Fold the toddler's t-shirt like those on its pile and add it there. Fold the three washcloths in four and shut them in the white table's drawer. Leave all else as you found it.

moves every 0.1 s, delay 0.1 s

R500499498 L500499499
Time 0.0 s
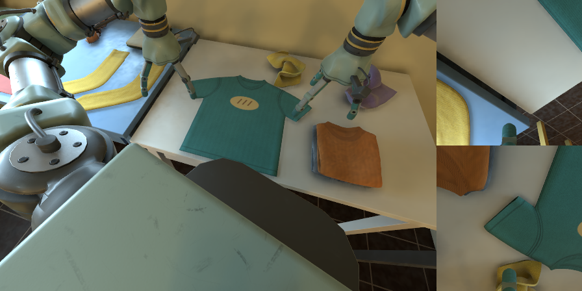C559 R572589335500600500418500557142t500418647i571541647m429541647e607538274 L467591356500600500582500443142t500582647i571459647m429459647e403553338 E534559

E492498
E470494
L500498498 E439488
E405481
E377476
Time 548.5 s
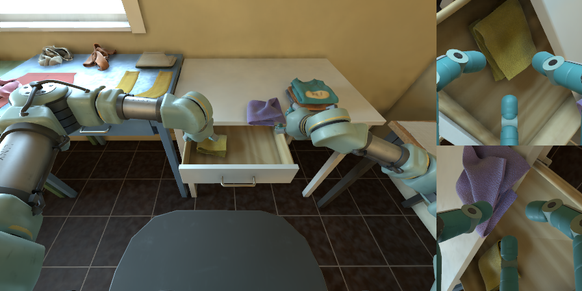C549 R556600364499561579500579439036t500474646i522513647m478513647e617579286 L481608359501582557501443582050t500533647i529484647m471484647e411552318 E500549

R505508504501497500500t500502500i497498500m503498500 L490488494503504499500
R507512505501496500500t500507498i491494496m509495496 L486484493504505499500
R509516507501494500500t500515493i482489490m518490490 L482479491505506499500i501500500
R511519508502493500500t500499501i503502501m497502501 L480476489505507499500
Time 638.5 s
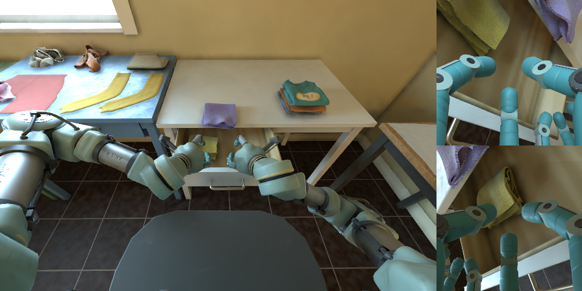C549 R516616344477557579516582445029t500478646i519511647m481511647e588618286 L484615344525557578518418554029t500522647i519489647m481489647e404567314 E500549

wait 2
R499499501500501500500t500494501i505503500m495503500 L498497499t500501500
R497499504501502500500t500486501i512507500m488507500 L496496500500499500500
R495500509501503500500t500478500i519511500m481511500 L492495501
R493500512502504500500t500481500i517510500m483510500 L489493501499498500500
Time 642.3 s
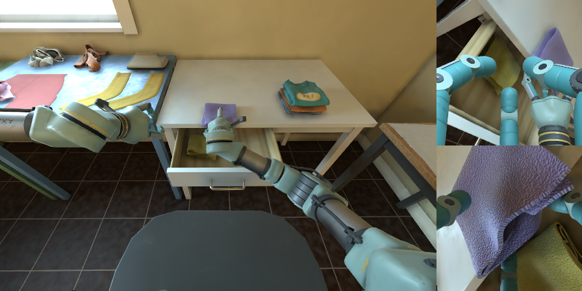C549 R501622386501547588500588453077t500453646i540523647m460523647e562611304 L449591351514564575512423563030t500523647i519489647m481489647e373544289 E500549

hold
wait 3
L502498499
L503499499
hold
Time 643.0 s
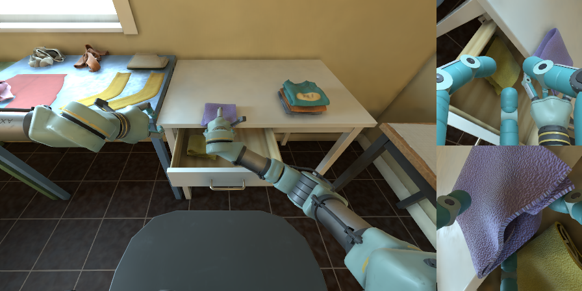C549 R501622386501547588500588453077t500453646i540523647m460523647e562611304 L448591351514564575511423563030t500523647i519489647m481489647e373544289 E500549

L502499499
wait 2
R501498499t500502500i497498499m503498499
Rt500507499i491495498m509495498
R501497499t500501500i499499500m501499500
Rt500506499i493496499m507496499
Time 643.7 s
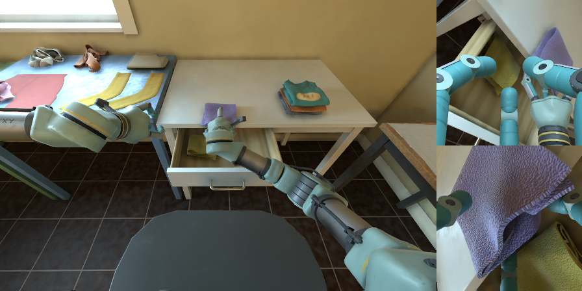C549 R501622386501547588500588453072t500455646i538522646m463521646e562611304 L449591351514564575511423563030t500523647i519489647m481489647e374544290 E500549

R501496499t500502501i499500501m501500501
Rt500503500i496498500m504498500
R501496499t500508499i490494498m510494498
Rt500505500i496497500m503498500
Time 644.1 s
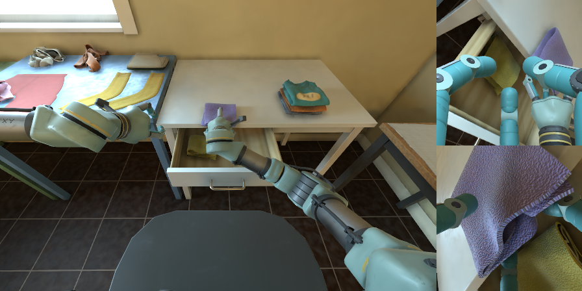C549 R501621386501547588500588453063t500459646i534520646m467519646e562611304 L449591351514564575511423563030t500523647i519489647m481489647e374544290 E500549

R501497499
R501497499t500502500i498498500m502499500
R501497500t500507498i490494497m510494497
R501497500t500509498i488493497m513493497
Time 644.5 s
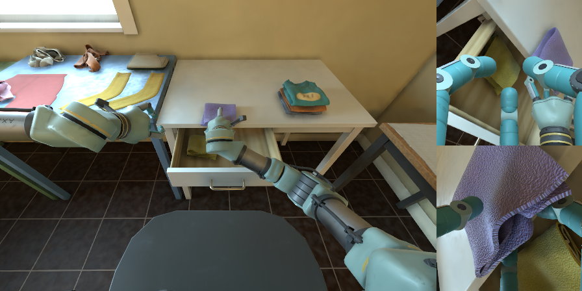C549 R501621386501547588500588453053t500465646i529517646m471517646e562611304 L449591351514564575511423563030t500523647i519489647m481489647e374544290 E500549

R500496500t500512496i484490494m516491494
Rt500512496i485491494m515491494
R500497499t500511497i488493495m512493495
R501497498t500508498i492495497m508495497
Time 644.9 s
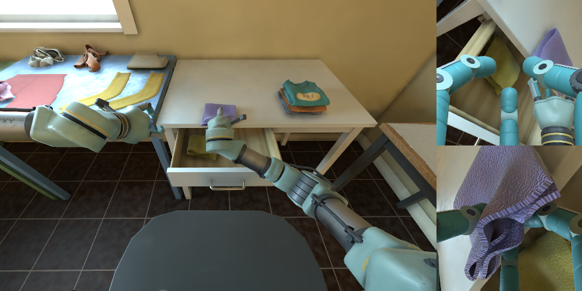C549 R501620386501547588500588453021t500477642i514508641m487508641e562610304 L449591351514564575511423563030t500523647i519489647m481489647e374544290 E500549

Rt500507499i493495498m506496498
R501497499t500508498i492495497m506496498
R501497499m507496497
Rt500509498i491494496m508495497
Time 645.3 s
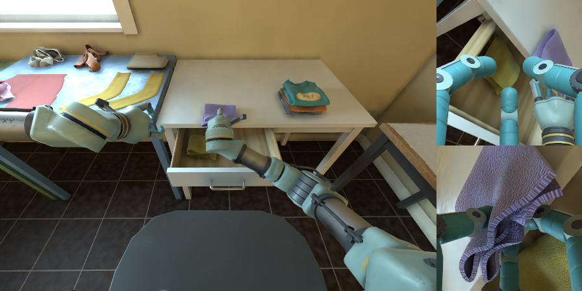C549 R501620386501547588500588453013t500481643i511507642m491506641e562610304 L449591351514564575511423563030t500523647i519489647m481489647e374544290 E500549

R501497499t500509497i490494495
R501497499t500510497m508494496
Rt500510496i489493494m509493495
Rt500511496
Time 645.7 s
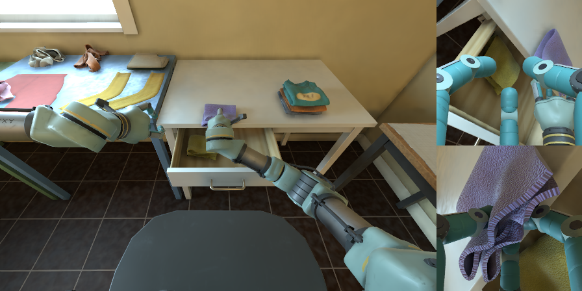C549 R501619386501547588500588453012t500482644i511507642m492506642e562610304 L449591351514564575511423563030t500523647i519489647m481489647e374544290 E500549

Ri488493494
Rm510493494
Rt500512495i488492493
hold
Ri487492493m510492494
hold
hold
Rt500512494m511492493
Rt500513494i487492492
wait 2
Rt500511495i488493493m508493494
R500500499t500504498i497497498m500497499
Rt500494501i508504502m488504503
R500501499i509505503m487505504
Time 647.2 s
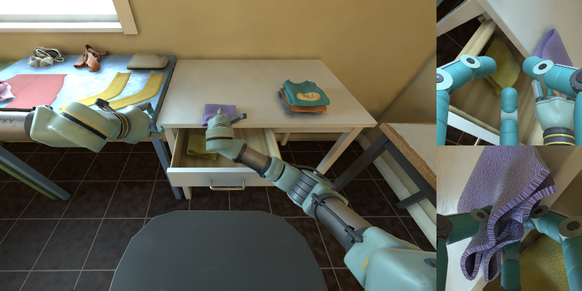C549 R501619386501547588500588453012t500482645i511507644m493507643e562610304 L449591351514564575511423563030t500523647i519489647m481489647e374544290 E500549

R501501499t500489501i515508502m481508503
Rt500494501i511505502m488505502
R501501499t500492500i514507501m486507501
R501502499t500497500m489506501
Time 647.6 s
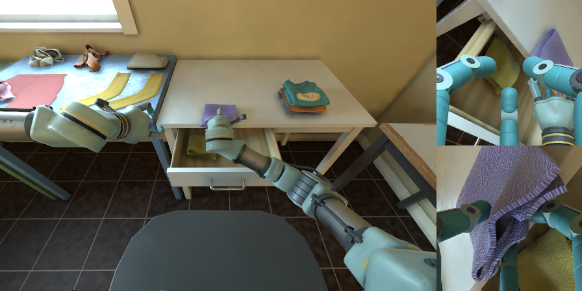C549 R501620386501547589500589453038t500472647i523513646m478513646e562610304 L449591351514564575511423563030t500523647i519489647m481489647e374544290 E500549

Rt500495500i511506500m488507501
R501502500t500496500i504502500m489507501
R501500499t500495500m497502500
R501500499t500494500i501500500
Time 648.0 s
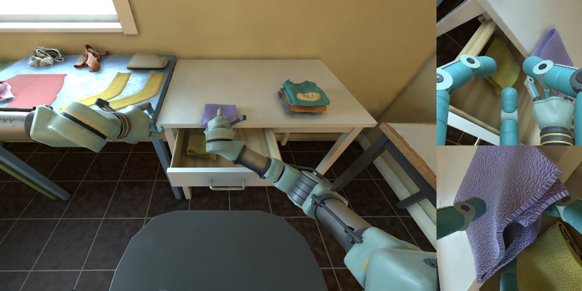C549 R501621386500547588500588453059t500467647i534519647m466519647e562611304 L449592351514564575511423563030t500523647i519489647m481489647e374544290 E500549

R501500498i501500500
R501501499t500495500i503502500m499501500
R501501499
R501501499t500496500i503502500m497502500
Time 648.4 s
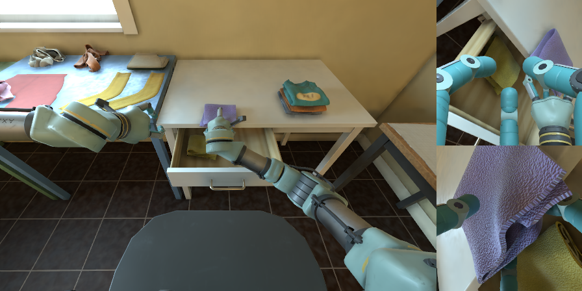C549 R501621386501547588500588453064t500461647i534519647m465520647e562611304 L449591351514564575511423563030t500523647i519489647m481489647e374544290 E500549

Rt500496500i503502500m497502500
R501500499t500496500i503502500m497502500
R501501499t500496500i504502500m496502500
hold
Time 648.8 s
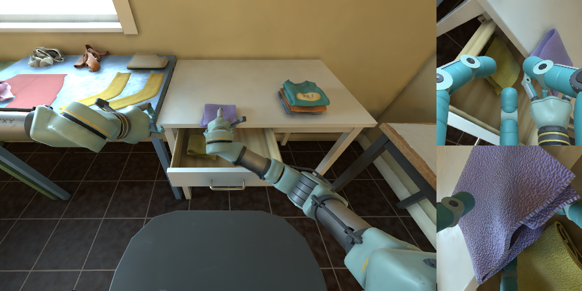C549 R501622386501547588500588453072t500456647i538522647m462522647e562611304 L449591351514564575511423563030t500523647i519489647m481489647e374544290 E500549

Rm498501500
hold
hold
R501499497
R500499495
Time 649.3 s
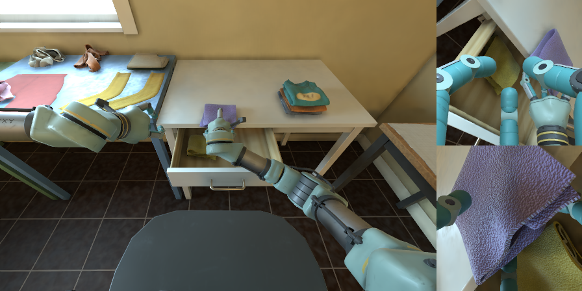C549 R501623386501547588500588453078t500453647i540523647m460523647e562611304 L449591351514564575511423563030t500523647i519489647m481489647e374544290 E500549

R500499492
R500499490
R500499488
R500499487
